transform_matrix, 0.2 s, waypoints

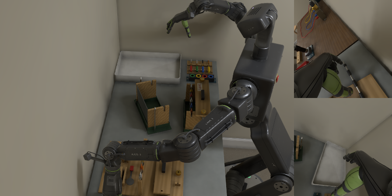R 470 -246 330, 0 0 -100, 100 1 0, 96, tips 15 -12 123, 21 106 124, 4 106 125, -13 107 122, -28 104 102. L 441 631 64, 9 -26 -96, 30 -91 27, 52, tips 15 -2 124, 15 -95 126, 6 -43 75, -10 -40 66, -22 -39 59. Base. Camera -61 1376 1390, 30 -68 -67, -92 -40 -1
right matrix: -0.008 1.000 -0.003 0.470 1.000 0.008 -0.002 -0.246 -0.002 -0.003 -1.000 0.330; gripper: 0.096; thumb: 0.015 -0.012 0.123; index: 0.021 0.106 0.124; middle: 0.004 0.106 0.125; ring: -0.013 0.107 0.122; little: -0.028 0.104 0.102
left matrix: 0.950 0.300 0.087 0.441 0.312 -0.914 -0.258 0.631 0.002 0.273 -0.962 0.064; gripper: 0.052; thumb: 0.015 -0.002 0.124; index: 0.015 -0.095 0.126; middle: 0.006 -0.043 0.075; ring: -0.010 -0.040 0.066; little: -0.022 -0.039 0.059
base: 0.000 0.000 0.000

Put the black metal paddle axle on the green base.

right matrix: -0.008 1.000 -0.003 0.470 1.000 0.008 -0.001 -0.246 -0.001 -0.003 -1.000 0.330
left matrix: 0.972 0.227 0.067 0.442 0.237 -0.938 -0.254 0.628 0.006 0.262 -0.965 0.065; gripper: 0.037; thumb: 0.016 -0.014 0.109; index: 0.015 -0.084 0.116; little: -0.022 -0.039 0.060
